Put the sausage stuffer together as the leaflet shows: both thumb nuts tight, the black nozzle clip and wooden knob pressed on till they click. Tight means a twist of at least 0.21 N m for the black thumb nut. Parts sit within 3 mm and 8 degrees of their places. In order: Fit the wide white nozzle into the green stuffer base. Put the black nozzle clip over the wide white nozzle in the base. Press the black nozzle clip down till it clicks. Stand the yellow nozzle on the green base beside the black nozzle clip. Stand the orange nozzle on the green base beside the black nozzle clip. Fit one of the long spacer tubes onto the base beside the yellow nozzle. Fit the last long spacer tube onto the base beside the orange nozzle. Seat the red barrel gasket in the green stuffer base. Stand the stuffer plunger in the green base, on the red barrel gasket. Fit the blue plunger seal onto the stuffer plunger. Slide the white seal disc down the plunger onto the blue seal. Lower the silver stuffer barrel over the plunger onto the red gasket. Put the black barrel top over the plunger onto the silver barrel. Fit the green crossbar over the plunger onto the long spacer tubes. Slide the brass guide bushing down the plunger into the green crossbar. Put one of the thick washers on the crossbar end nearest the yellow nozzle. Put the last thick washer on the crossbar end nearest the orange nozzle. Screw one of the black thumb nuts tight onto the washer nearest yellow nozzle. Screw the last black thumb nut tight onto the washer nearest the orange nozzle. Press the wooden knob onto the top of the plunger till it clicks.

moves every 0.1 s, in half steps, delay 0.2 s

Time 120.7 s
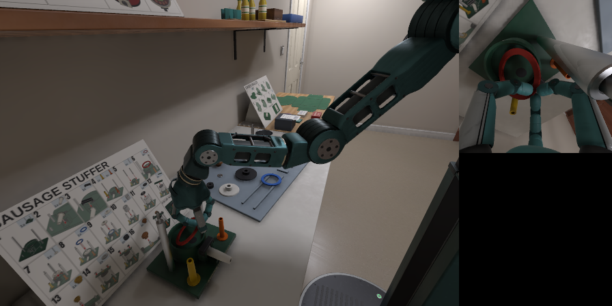C529 R470615360512599498599488489008t500486636i510506637m490506637e545558371

R500524500i499497498m500497498
R500518500i498497497m501497498
R500514500i498497497m501497498
R500512500i498497497m501497498
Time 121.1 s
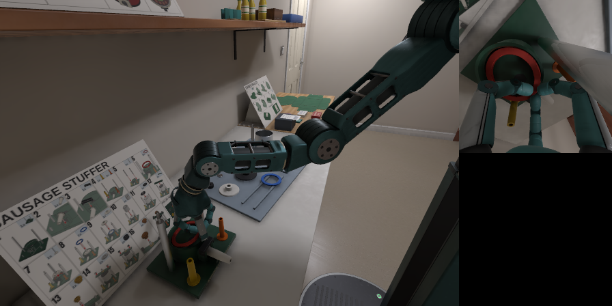C529 R470620360512599500599488489009t500486636i511506637m490506637e545558371

Rt500503499i498497497m501497498
Ri498497497m501497498
Ri498497497m501497498
Ri497497497m501497498
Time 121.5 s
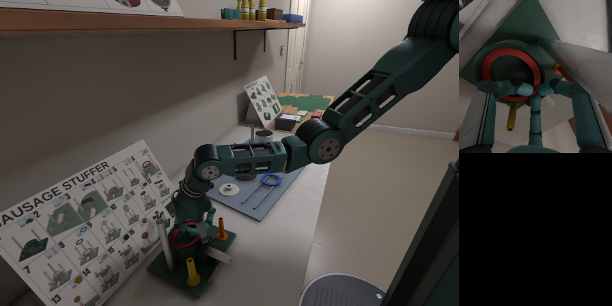C529 R470622360512599500599488489009t500486635i511506637m490506637e545558371

Ri497497497m501497498
Ri497497497m501497498
R500502500i497497497m501497498
Ri497496497m501497498
Ri497496497m501497498
Ri497496497m501497498
Rt500502500i497496497m501497498
Ri497496497m502497498
Rt500501500i498498498m501498499
Rt500501500i500500499m499500500
Rt500499500i501501500
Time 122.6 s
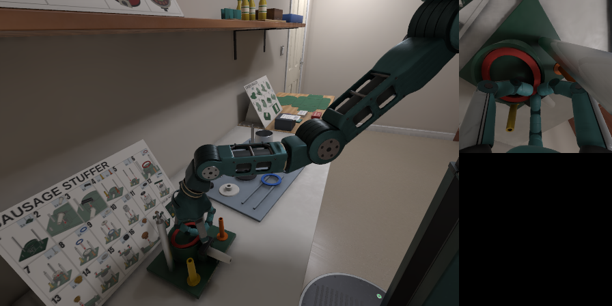C529 R470622360512599500599488489009t500486635i511506637m490506637e545558371

Rt500498500i502501500m498501500
Rt500497500i503501500m497501500
Rt500497500i503502500m497502500
Rt500497501i505503500m495503500
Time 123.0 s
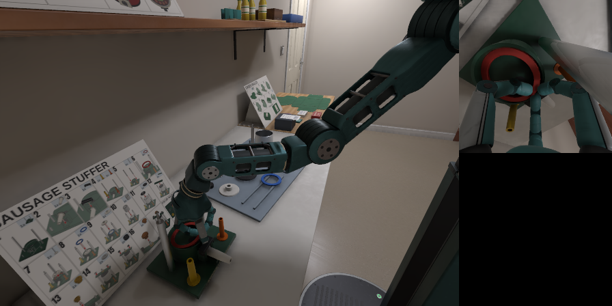C529 R470622360512599500599488489012t500485635i512507637m488507637e545558371

R500500500
Rm497502499
hold
R500488500i500500499
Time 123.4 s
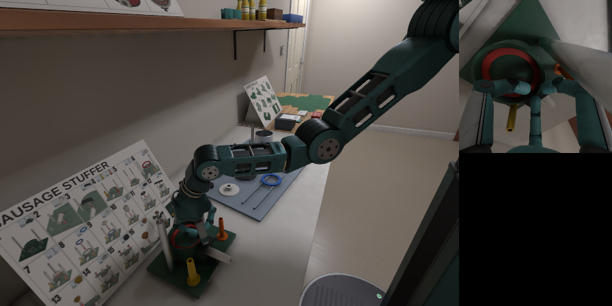C529 R470622360512599499599488489021t500481636i516510637m484509637e545558371

R500464500
R501436503500504500500
R503412507500510500500
R505396515500514500500
